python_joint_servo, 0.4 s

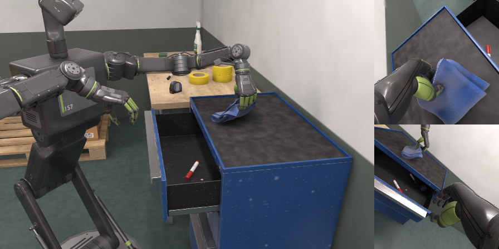R joints 104 41 -82 142 -113 64 -117, 332 -1 1119, 15 18 -97, 65 72 23, 25, tips 15 27 124, 21 67 125, 4 67 125, -12 67 121, -28 70 109. L joints 67 67 -45 70 88 -91 -40, 485 497 1039, -17 16 -97, -75 62 23, 3, tips 18 -37 122, 21 -60 123, 6 -51 127, -13 -49 122, -28 -50 109. Torso joints 446. Camera 1060 -658 1560, -53 73 -43, 81 59 0
right.servo_j([1.807, 0.724, -1.428, 2.473, -1.980, 1.116, -2.037])
right.gripper.move(0.025)
right.move_thumb(0.015, 0.027, 0.124)
right.move_index(0.021, 0.067, 0.125)
right.move_middle(0.004, 0.067, 0.125)
right.move_ring(-0.012, 0.067, 0.121)
right.move_little(-0.028, 0.070, 0.109)
left.servo_j([1.173, 1.174, -0.786, 1.227, 1.543, -1.587, -0.703])
left.gripper.move(0.003)
left.move_thumb(0.018, -0.037, 0.122)
left.move_index(0.021, -0.060, 0.123)
left.move_middle(0.006, -0.051, 0.127)
left.move_ring(-0.013, -0.049, 0.122)
left.move_little(-0.028, -0.050, 0.109)
torso.move(0.446)

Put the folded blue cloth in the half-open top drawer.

right.move_thumb(0.015, 0.026, 0.124)
right.move_ring(-0.013, 0.067, 0.122)
left.servo_j([1.209, 1.207, -0.736, 1.244, 1.627, -1.670, -0.792])
left.gripper.move(0.000)
left.move_thumb(0.019, -0.062, 0.110)
left.move_index(0.021, -0.051, 0.120)
left.move_middle(0.005, -0.038, 0.120)
